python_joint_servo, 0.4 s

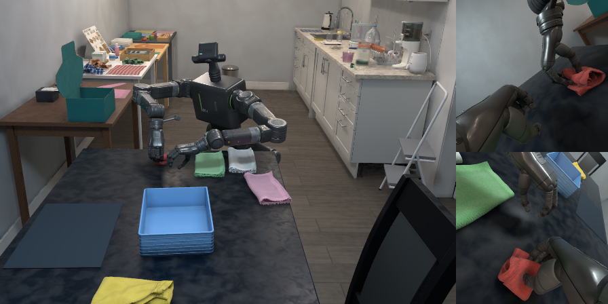R joints 108 6 -94 73 86 -65 21, 573 91 791, -15 -16 -98, 65 73 -22, 23, tips 15 27 124, 21 65 125, 4 65 126, -13 65 122, -27 67 109. L joints 82 66 -73 100 100 -26 -22, 613 238 807, 34 -30 -89, -66 60 -45, 30, tips 15 -24 124, 21 -69 125, 4 -69 125, -12 -69 122, -28 -71 109. Torso joints 133. Base. Camera 1905 1646 1632, -71 -60 -37, -65 76 2
right.servo_j([1.886, 0.101, -1.644, 1.280, 1.503, -1.126, 0.370])
right.gripper.move(0.023)
right.move_thumb(0.015, 0.027, 0.124)
right.move_index(0.021, 0.065, 0.125)
right.move_middle(0.004, 0.065, 0.126)
right.move_ring(-0.013, 0.065, 0.122)
right.move_little(-0.027, 0.067, 0.109)
left.servo_j([1.439, 1.157, -1.274, 1.747, 1.754, -0.457, -0.382])
left.gripper.move(0.030)
left.move_thumb(0.015, -0.024, 0.124)
left.move_index(0.021, -0.069, 0.125)
left.move_middle(0.004, -0.069, 0.125)
left.move_ring(-0.012, -0.069, 0.122)
left.move_little(-0.028, -0.071, 0.109)
torso.move(0.133)
base.move(0.000, 0.000, 0.000)

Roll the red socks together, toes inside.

right.servo_j([1.863, 0.187, -1.641, 1.422, 1.377, -0.983, 0.470])
right.gripper.move(0.037)
right.move_thumb(0.015, 0.019, 0.124)
right.move_index(0.021, 0.071, 0.125)
right.move_middle(0.004, 0.071, 0.126)
right.move_ring(-0.013, 0.072, 0.122)
right.move_little(-0.027, 0.073, 0.109)
left.move_thumb(0.015, -0.023, 0.124)
